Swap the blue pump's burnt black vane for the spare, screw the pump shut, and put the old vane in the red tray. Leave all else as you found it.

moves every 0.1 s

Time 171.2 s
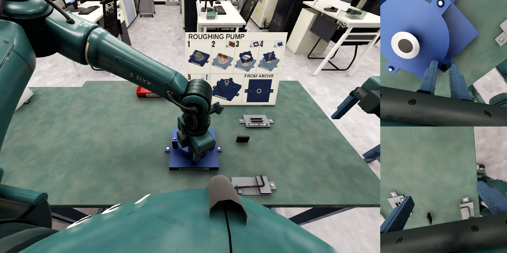C548 R596576313500600500500500400109e628519245 L500604317500600500559500419021e433517323 E510549

L500499500500439501500
L500500500500439501500
L500500500500438501500
L500500500500438501500e506489497
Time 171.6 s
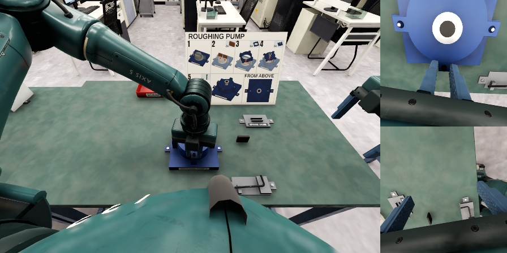C548 R596576313500600500500500400109e628519245 L500604317500600500600500493021e434515323 E510549

L500500500500439501500
L500500500501439501500
L500500500500439501500
L500500500500443501478
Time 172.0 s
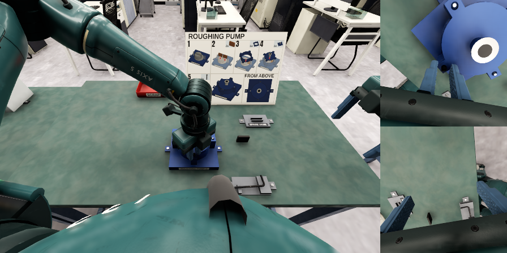C548 R596576313500600500500500400109e628519245 L500604317500600500576500564021e436510322 E510549

L500500500500462501500
L500500500500484500500
L500500500500496500500
hold
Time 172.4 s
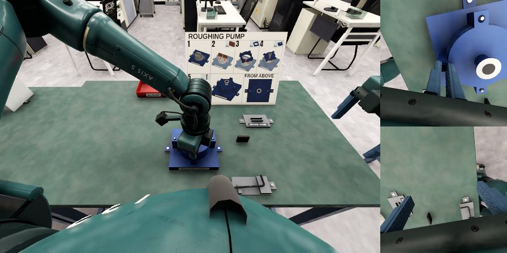C548 R596576313500600500500500400109e628519245 L500604317500600500540500592009e437509321 E510549

hold
hold
hold
L499500500500525499500
L499500500500550499500
